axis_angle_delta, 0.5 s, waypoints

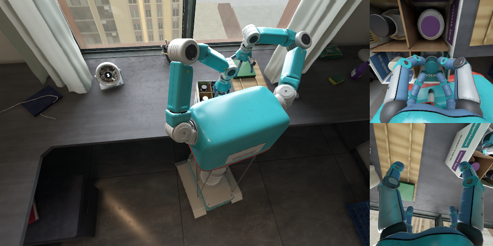R 340 -202 1077, 0 -1 -100, 70 72 -1, 126, tips 0 -71 123, 71 0 123, 0 71 123, -71 0 123. L 242 -49 999, -1 1 -100, 46 -89 -1, 37, tips 0 25 123, 25 0 123, 0 -25 123, -25 0 123. Base. Camera -351 424 1930, 46 -21 -87, -35 -94 4

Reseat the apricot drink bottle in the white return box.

right position: 0.0 0.0 0.0; index: 0.1 0.0 -0.1; middle: 0.0 0.0 0.0; ring: 0.0 0.0 0.0
left position: 0.0 0.1 -0.8; rotation: -0.76 -0.59 0.28 0.1; gripper: 3.7; index: 0.0 0.0 -0.1; middle: 0.0 0.0 0.0; ring: 0.0 0.0 0.0
base: 0.0 0.0 0.0
